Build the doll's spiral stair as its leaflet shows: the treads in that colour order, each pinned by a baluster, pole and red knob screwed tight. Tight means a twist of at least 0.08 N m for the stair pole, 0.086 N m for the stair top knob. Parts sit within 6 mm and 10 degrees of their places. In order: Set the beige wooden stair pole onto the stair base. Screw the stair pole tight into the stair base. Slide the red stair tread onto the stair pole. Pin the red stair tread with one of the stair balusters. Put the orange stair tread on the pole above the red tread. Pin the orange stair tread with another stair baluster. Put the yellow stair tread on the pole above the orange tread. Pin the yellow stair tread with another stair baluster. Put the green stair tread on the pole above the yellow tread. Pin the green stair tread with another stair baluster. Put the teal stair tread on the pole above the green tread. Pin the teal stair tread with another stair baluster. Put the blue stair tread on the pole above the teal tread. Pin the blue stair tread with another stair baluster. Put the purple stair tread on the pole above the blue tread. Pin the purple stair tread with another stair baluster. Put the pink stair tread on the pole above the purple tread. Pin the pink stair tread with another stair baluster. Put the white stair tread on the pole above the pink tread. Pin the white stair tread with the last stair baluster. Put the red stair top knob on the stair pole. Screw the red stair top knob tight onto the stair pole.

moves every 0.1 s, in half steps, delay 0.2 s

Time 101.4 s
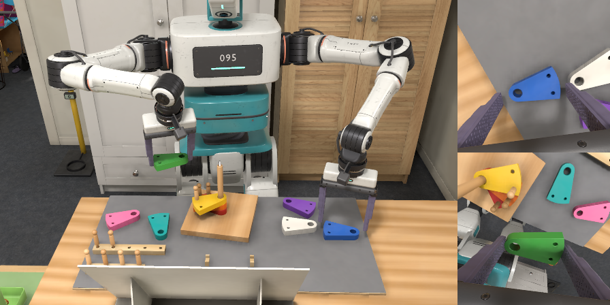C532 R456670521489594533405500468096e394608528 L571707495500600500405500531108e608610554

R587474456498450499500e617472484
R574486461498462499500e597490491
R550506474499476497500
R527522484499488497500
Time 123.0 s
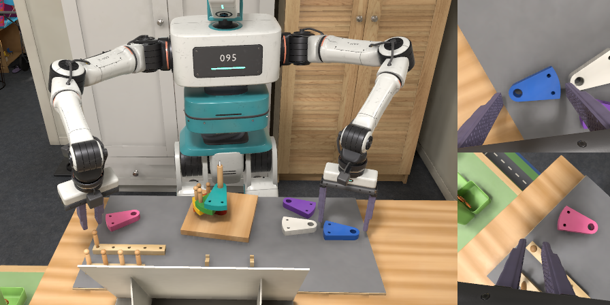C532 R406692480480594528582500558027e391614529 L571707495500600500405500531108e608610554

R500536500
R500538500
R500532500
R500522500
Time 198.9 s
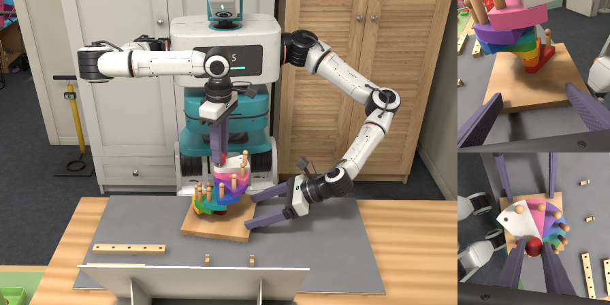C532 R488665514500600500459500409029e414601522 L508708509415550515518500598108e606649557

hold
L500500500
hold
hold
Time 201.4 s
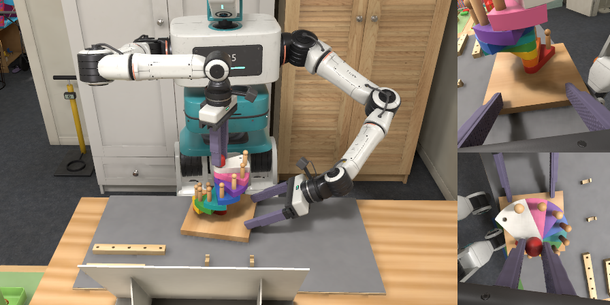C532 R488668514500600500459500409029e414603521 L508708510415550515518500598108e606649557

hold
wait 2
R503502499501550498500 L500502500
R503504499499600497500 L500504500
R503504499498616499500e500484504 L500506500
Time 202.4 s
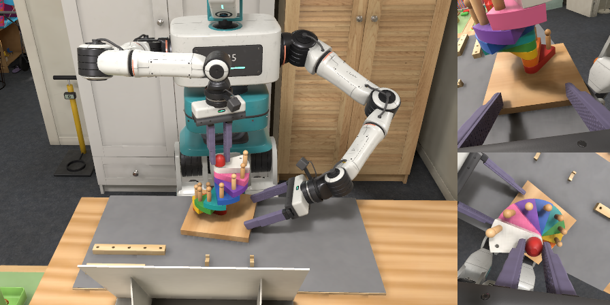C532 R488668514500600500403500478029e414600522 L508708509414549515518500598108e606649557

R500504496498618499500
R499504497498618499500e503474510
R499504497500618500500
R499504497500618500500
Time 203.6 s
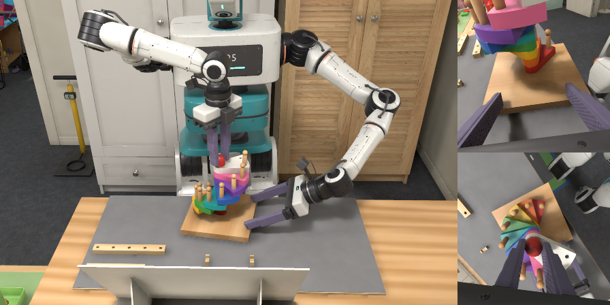C532 R488668514501600500578499562029e416583529 L508708509414549515518500598108e606649557

R500504500500618500500
R500504500499618502500e525464524
R500504500500614500500
R500504500500600500500
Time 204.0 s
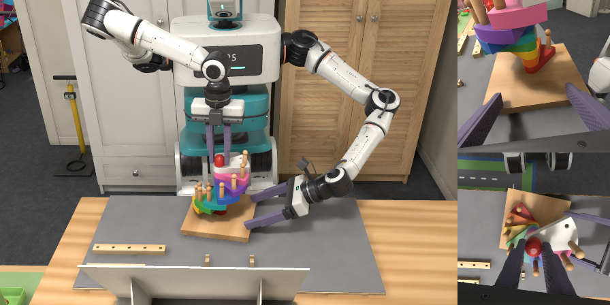C532 R488668514500600500597499477029e419577533 L508708509414549515518500598108e606649557

R500504500502582501500
R500504500500548500500
R502504501500516500500
hold
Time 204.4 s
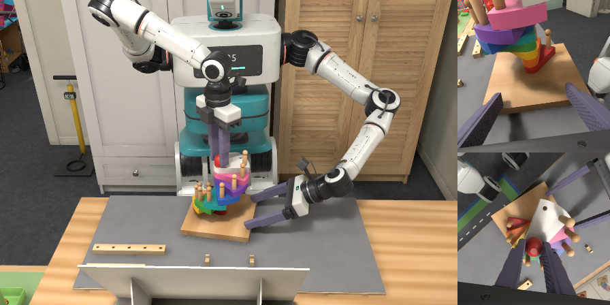C532 R488668514500600500561500420029e423570538 L508708509414549515518500598108e606649557

hold
R501500498500500500500
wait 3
R500500500500500500511
hold
hold
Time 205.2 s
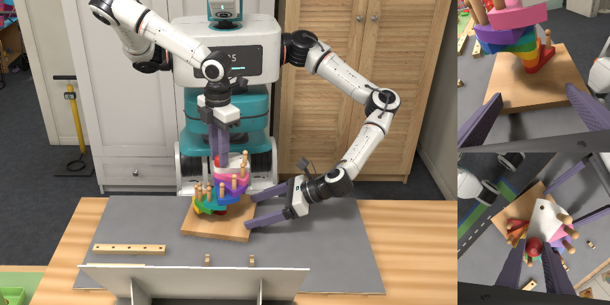C532 R488668514500600500558500419029e424570538 L508708509414549515518500598108e606649557

hold
R500500500500496500500
R500502500500458500500
R500504500502412501500
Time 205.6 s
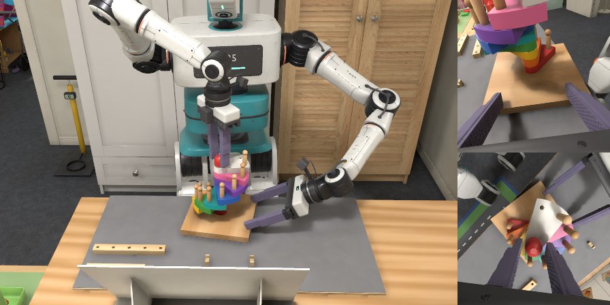C532 R488668514500600500558500419040e424570538 L508708509414549515518500598108e606649557

R500504500502388501500
R500502500500384500500
R500500500500384500500
R500500500500384500500e487528482
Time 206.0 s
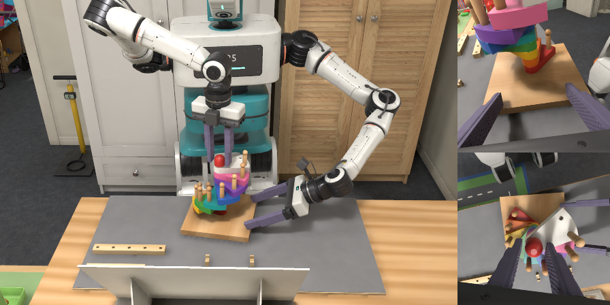C532 R488668514500600500596500472040e421575534 L508708509414549515518500598108e606649557

R501500498500384500500
R500500500500382500500
R498502499500382500500
R499502497500384500500e492526488
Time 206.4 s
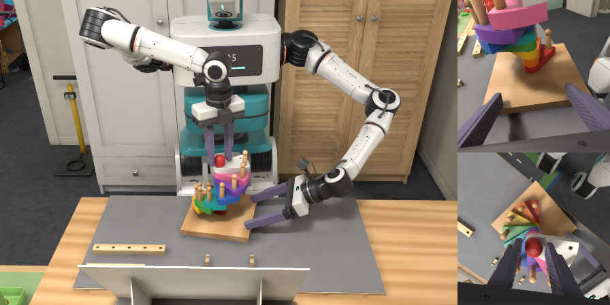C532 R488668514500600500582500558040e417582530 L508708509414549515518500598108e606649557

R501500498502384501500
R503498499502382501500
R500500500500382500500e495524490
R500502500500384500500
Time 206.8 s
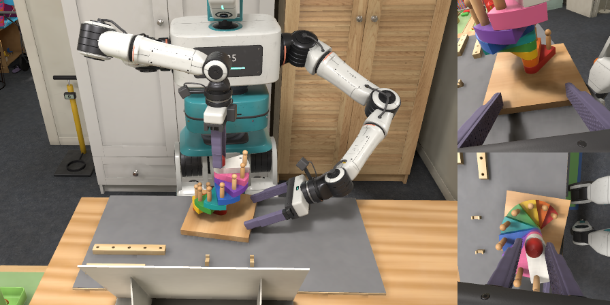C532 R488668514499600500506500600040e415589527 L508708509414549515518500598108e606649557

R500500500502384501500
R501500498502384501500e499522491
R503502499500384500500
R502500501500384500500
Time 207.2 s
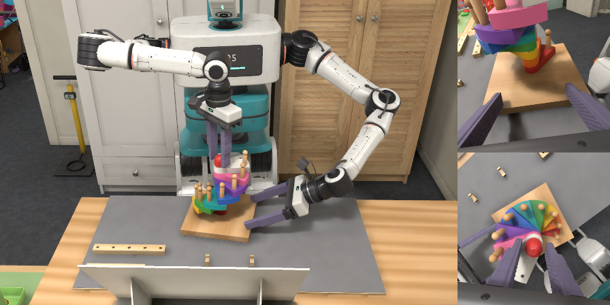C532 R488668514500600500426500567040e414595524 L508708509414549515518500598108e606649557

R500500500500382500500e500520494
R500500500502382501500
R500500500502384501500
R502500501500384500500e502518494
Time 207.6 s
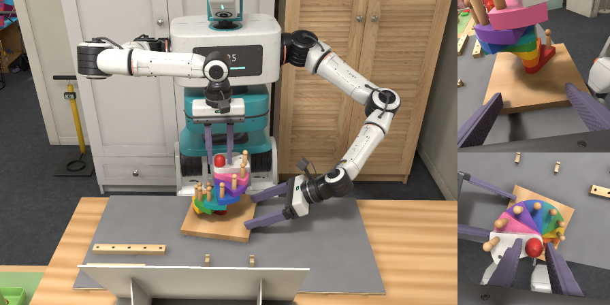C532 R488668514500600500401500483040e414599523 L508708509414549515518500598108e606649557

R502500501500400500500
R500502500500422500460
R500500500500454500500
R500500500500484500500
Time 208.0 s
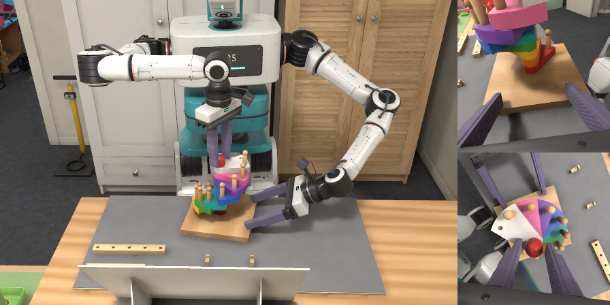C532 R489668514500600500443500418040e414603521 L508708509414549515518500598108e606649557

hold
R500502500500500500500
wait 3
R500502500500540500500e501488503
R501502498500584500500
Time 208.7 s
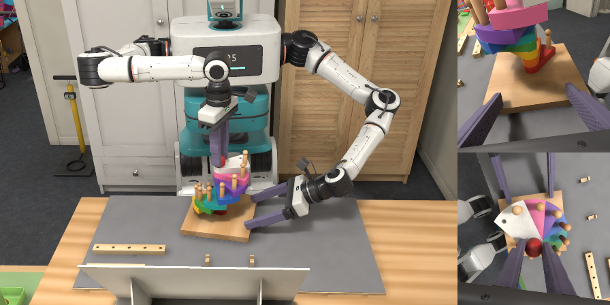C532 R488668514500600500455500411029e414605521 L508708509414549515518500598108e606649557

R501502498500604500500
R501502498500612500500
R500502500500616500500e502476507
R500502500500616500500
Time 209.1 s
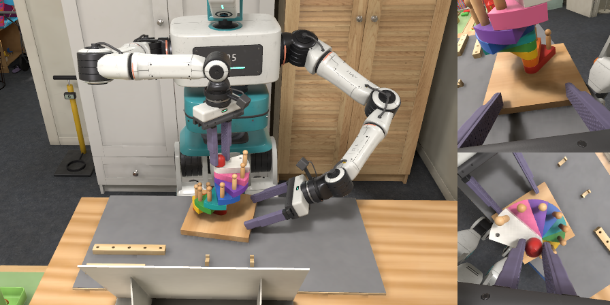C532 R488668514500600500417500445029e414602522 L508708509414549515518500598108e606649557

R501502498499616502500
R501502498500618500500
R500500500500618500500e503474510
R500500500500616500500
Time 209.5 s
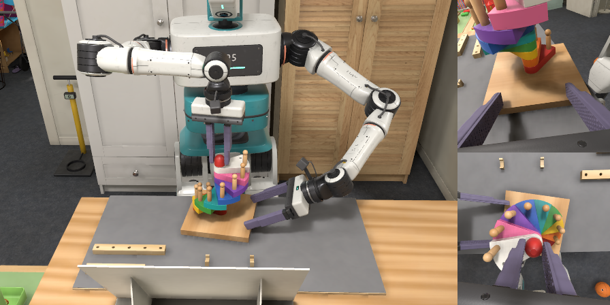C532 R488668514500600500404500530029e414597523 L508708509414549515518500598108e606649557

R500500500500616500500
R501500498500618500500
R500500500500618500500e506470513
R500500500499618502500
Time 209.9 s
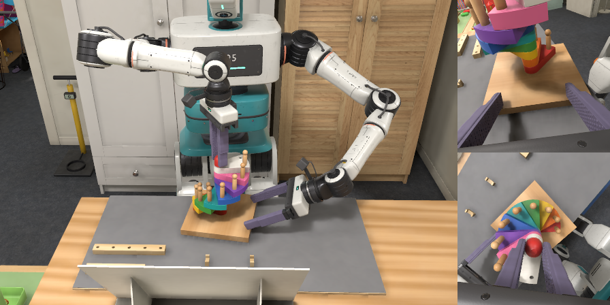C532 R488668514500600500464500593029e414592525 L508708509414549515518500598108e606649557

R500500500499616502500
R501500498500616500500
R501500498498616499500e509468516
R500500500498618499500
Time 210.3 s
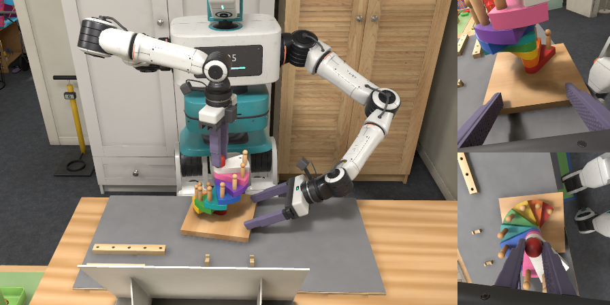C532 R488668514500600500550500586029e416586528 L508708509414549515518500598108e606649557

R501500498500618500500
R501500498500616500500e518466521
R501500498499616502500
R501500498499618502500
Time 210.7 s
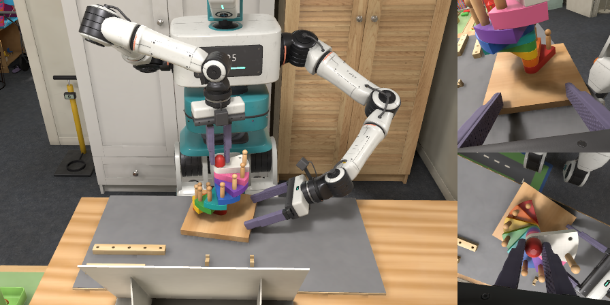C532 R488668514500600500599500514029e418580531 L508708509414549515518500598108e606649557

R501500498499618502500
R501500498500612500500
R501500498500586500500
R501500498499556502500
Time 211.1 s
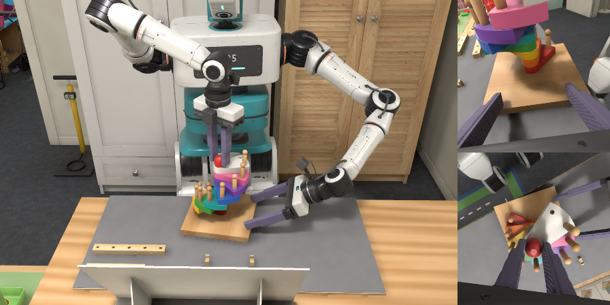C532 R488668514500600500573500432029e422572536 L508708509414549515518500598108e606649557

R501500498499528502500
R501500498500510500500
hold
hold
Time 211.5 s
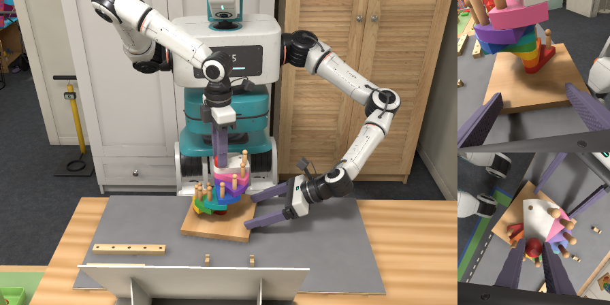C532 R489668514500600500534500406029e426569539 L508708509414549515518500598108e606649557

R501500498500498500511
hold
hold
hold
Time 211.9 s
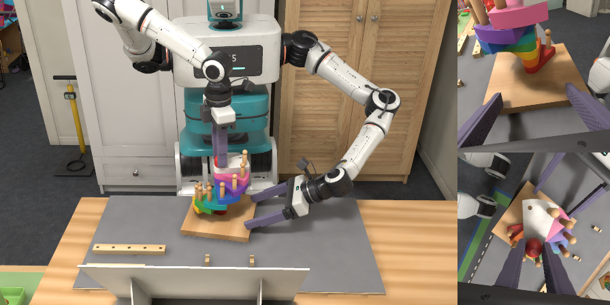C532 R488668514500600500533500406029e426569539 L508708509414549515518500598108e606649557

hold
hold
R499500502500480500500
R499500502500442500500
R498502499500412500500
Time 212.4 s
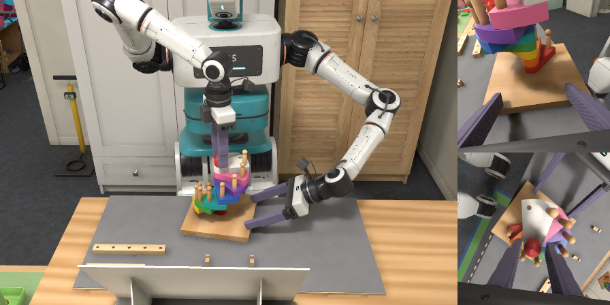C532 R489668514500600500534500406040e426569539 L508708509414549515518500598108e606649557

R498502499500394500500e481528478
R498500499500386500500
R500500500500384500500
R500502500500382500500
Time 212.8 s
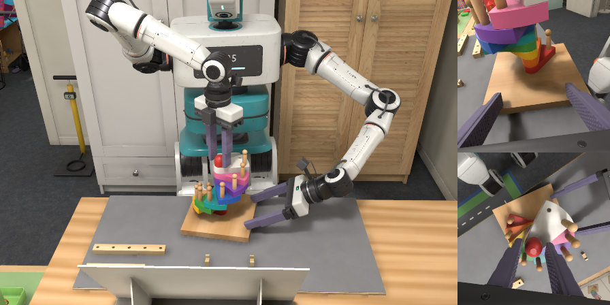C532 R488668514500600500581500442040e421573535 L508708509414549515518500598108e606649557

R500502500500382500500e487530482
R498500499500384500500
R501500498500384500500
R501500498500384500500
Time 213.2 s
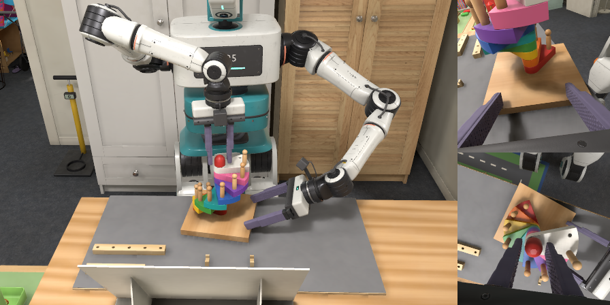C532 R488668514500600500596500527040e418581531 L508708509414549515518500598108e606649557

R501500498500384500500e494526487
R500502500502382501500
R500502500502382501500
R501500498500384500500e495522490
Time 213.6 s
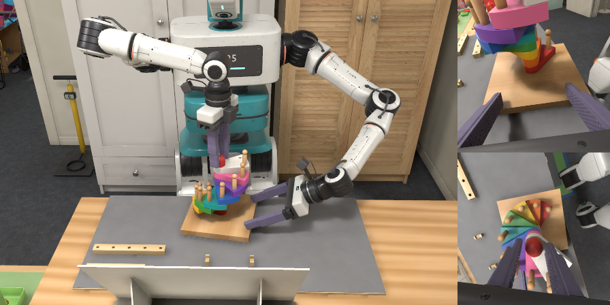C532 R488668514500600500539500592040e415588527 L508708509414549515518500598108e606649557

R501500498500384500500
R500502500500384500500
R500502500500384500500
R500500500500382500500e500518494
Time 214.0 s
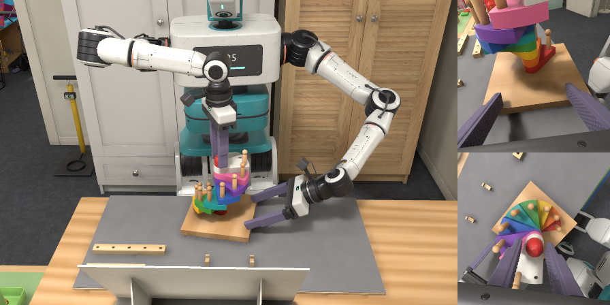C532 R488668513500600500452500588040e414593525 L508708509414549515518500598108e606649557

R502500501500382500500
R502500501502384501500
R502500501502384501500
R501500498500382500500e501514496
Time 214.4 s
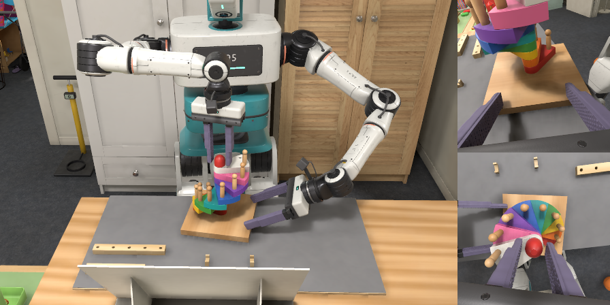C532 R488668514500600499402501517040e413598523 L508708509414549515518500598108e606649557

R500500500500382500500
R500500500500400500500
R500502500500428500500
R500502500500458500460
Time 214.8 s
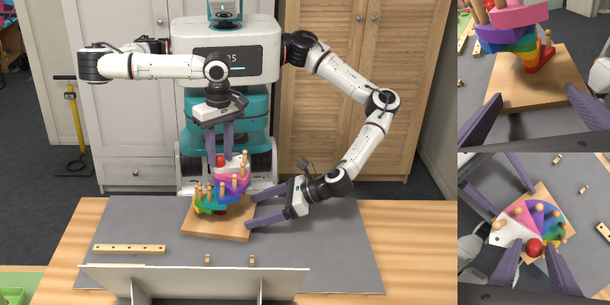C532 R488668514500600500425500434040e414603522 L508708509414549515518500598108e606649557

R500500500500484500500
hold
hold
R500500500500500500500
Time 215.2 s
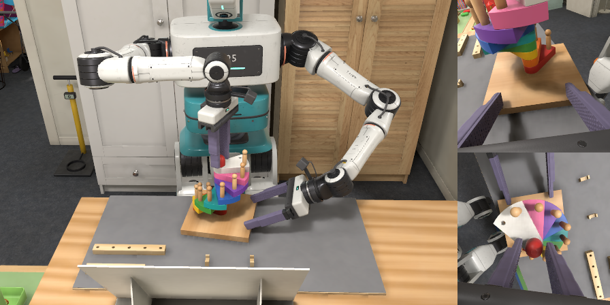C532 R488668514500600500454500411040e414605521 L508708509414549515518500598108e606649557

hold
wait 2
R500502500500540500500
R500502500500582500500e500482504
R500502500500604500500
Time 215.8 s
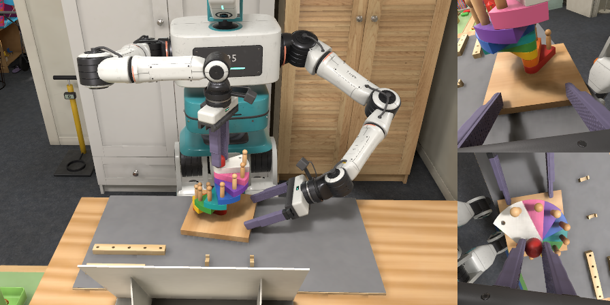C532 R488668514500600500450500413029e414605521 L508708509414549515518500598108e606649557

R500502500499612502500
R500502500499616502500
R500500500500618500500e502478507
R500500500500618500500
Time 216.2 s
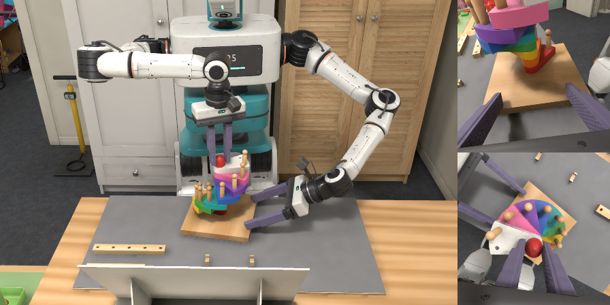C532 R488668514500600500403500476029e414601522 L508708509414549515518500598108e606649557

R500500500500616500500
R500500500500616500500e504476508
R500500500500618500500
R500500500500618500500
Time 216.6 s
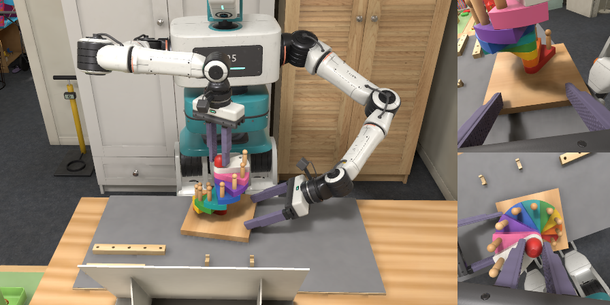C532 R488668514500600500421500561029e414597523 L508708509414549515518500598108e606649557

R501500498500616500500e505474510
R501500498500616500500
R500500500500618500500
R500500500500618500500e508470514
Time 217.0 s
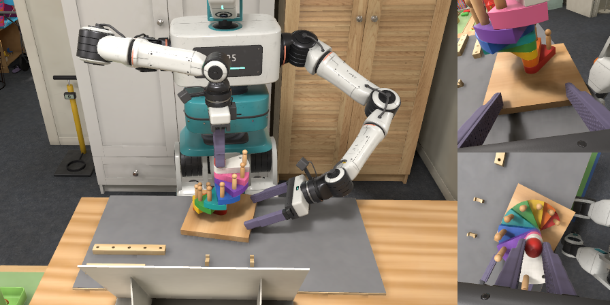C532 R488668514500600500498500600029e415591525 L508708509414549515518500598108e606649557

R501500498500618500500
R501500498499618502500
R501500498499618502500
R501500498500616500500e512466519
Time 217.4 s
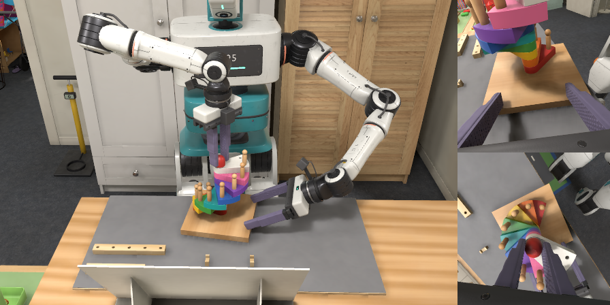C532 R488668514500600500577500563029e416585528 L508708509414549515518500598108e606649557

R501500498498616499500
R501500498497618501500
R501500498499618502500
R501500498500618500500
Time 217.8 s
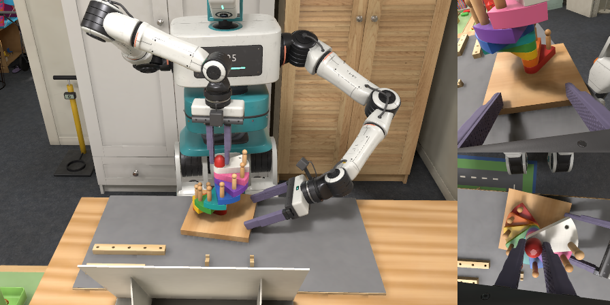C532 R488668514500600500598500480029e419578532 L508708509414549515518500598108e606649557

R499500497500612500500
R499500497499586502500
R499500497499558502500
R499500497500530500500e513486511
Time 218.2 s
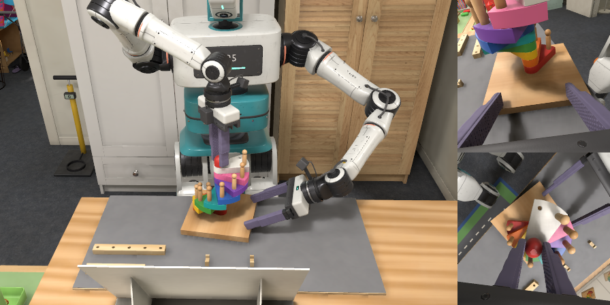C532 R488668514501600500549500413029e423571537 L508708509414549515518500598108e606649557

hold
hold
R499500497499500502511
hold
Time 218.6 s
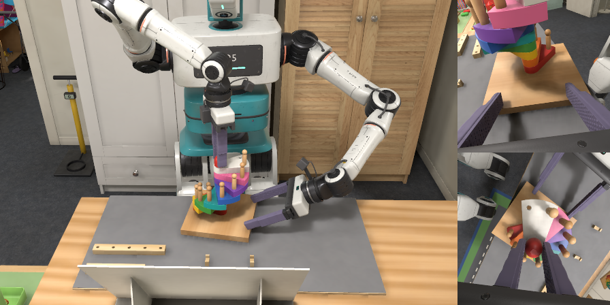C532 R489669514501600500531500405029e425568539 L508708509414549515518500598108e606649557

hold
R500500500
R502500501500492500500
R501500503500458500500
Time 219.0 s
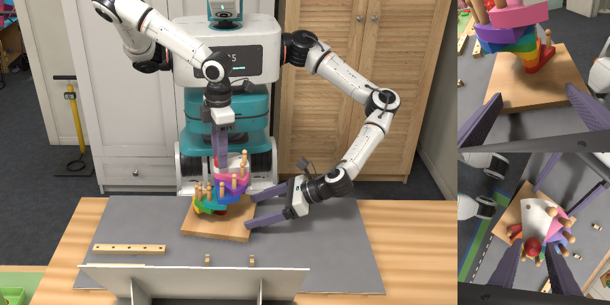C532 R488668514500600500531500405040e426568539 L508708509414549515518500598108e606649557

R499502502500422500500
R498502499500400500500
R500500500502388501500
R500500500502384501500
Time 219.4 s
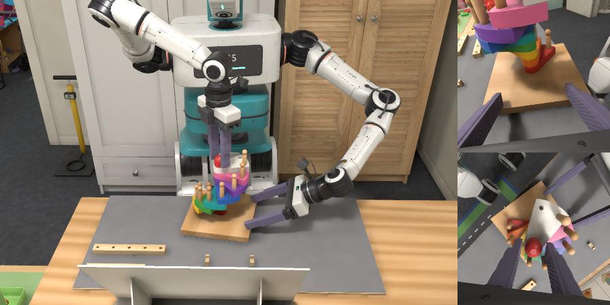C532 R488668514500600500567500425040e423571537 L508708509414549515518500598108e606649557

R500502500500384500500
R498502499501382498500
R498500499501382498500e487528484
R501500498500384500500
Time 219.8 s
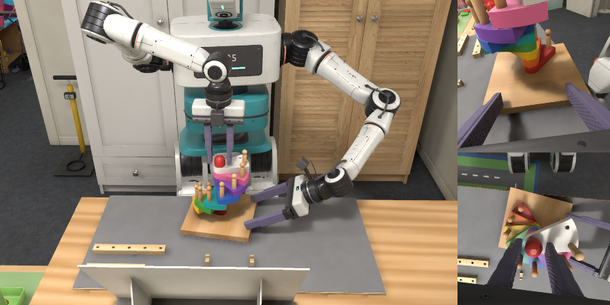C532 R488668514500600500600500505040e419579531 L508708509414549515518500598108e606649557

R501500498500384500500
R501502498500384500500
R500502500500384500500
R500500500500382500500e495522492
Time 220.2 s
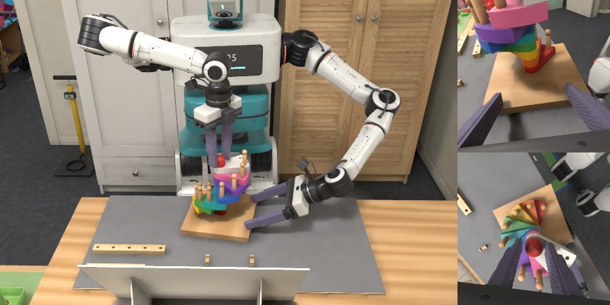C532 R488668514500600500559500581040e416586528 L508708509414549515518500598108e606649557

R501500498500382500500
R501500498502384501500
R501500498502384501500
R502500501500384500500e498518493
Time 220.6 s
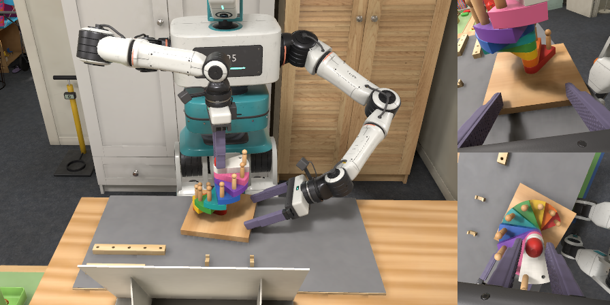C532 R488668514500600499473501596040e414592525 L508708509414549515518500598108e606649557

R502500501500384500500
R500502500500382500500
R501502498500382500500
R502500501500384500500e502516494
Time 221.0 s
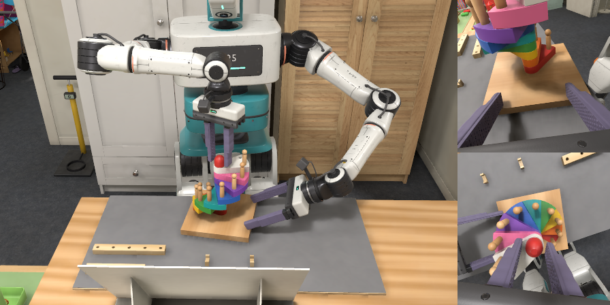C532 R488668514500600500408500539040e414597523 L508708509414549515518500598108e606649557

R502500501500384500500
R499500502500382500500
R500502500500388500500
R500502500499414502500e503508497
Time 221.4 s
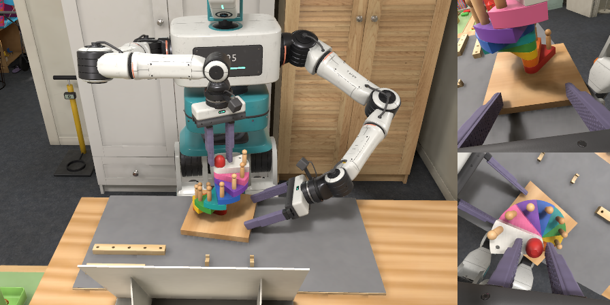C532 R489668514501600500412501453040e413602522 L508708509414549515518500598108e606649557

R500500500499442502460
R500500500500470500500
hold
hold
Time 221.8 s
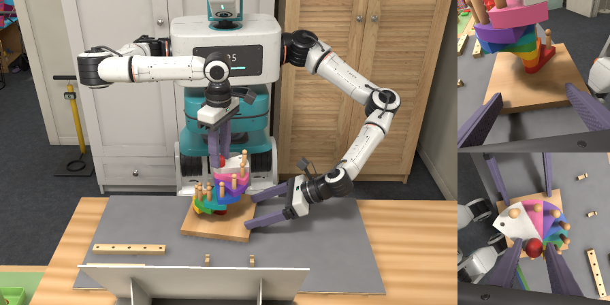C532 R489668514500600500453500412040e414604521 L508708509414549515518500598108e606649557

hold
hold
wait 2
R500500500500542500500
R500500500500584500500
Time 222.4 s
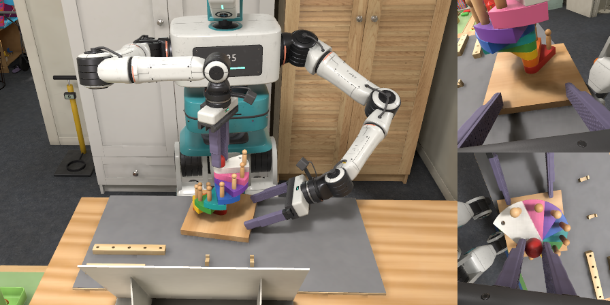C532 R488669514501600500454500411029e413605521 L508708509414549515518500598108e606649557

R500500500500604500500e502480505
R501500498500612500500
R501500498500616500500
R500500500500618500500e502478507
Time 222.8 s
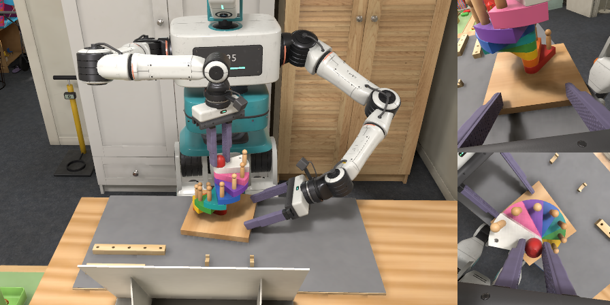C532 R488669514500600500410500456029e413602522 L508708509414549515518500598108e606649557

R500500500500618500500
R500500500500618500500
R501500498500618500500e502476507
R501500498500618500500
